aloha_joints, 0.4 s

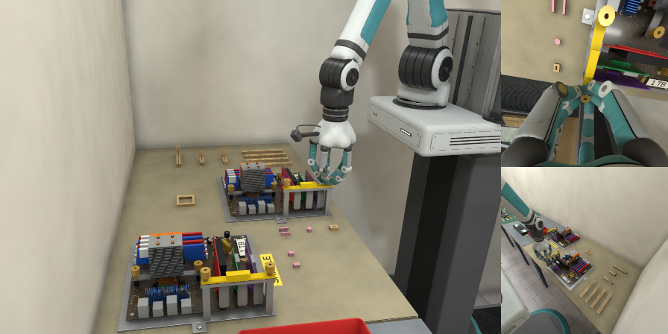R joints -30 13 133 0 33 164, 385 187 905, 0 0 -100, -70 -72 0, 15, tips 0 -13 146, 12 -8 146, 13 11 147, -2 17 147, -15 -1 146. Torso joints 673. Base. Camera 761 1122 1332, -17 -91 -38, -98 18 1
[-0.520, 0.234, 2.329, -0.002, 0.577, 2.863, 0.10, 0.000, -0.013, 0.146, 0.012, -0.008, 0.146, 0.013, 0.011, 0.147, -0.002, 0.017, 0.147, -0.015, -0.001, 0.146, 0.673, 0.000, 0.000, 0.000]

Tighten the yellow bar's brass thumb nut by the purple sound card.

[-0.520, 0.234, 2.329, -0.002, 0.578, 2.864, 0.16, 0.000, -0.020, 0.146, 0.018, -0.007, 0.146, 0.013, 0.017, 0.146, -0.012, 0.017, 0.146, -0.019, -0.006, 0.146, 0.673, 0.000, 0.000, 0.000]
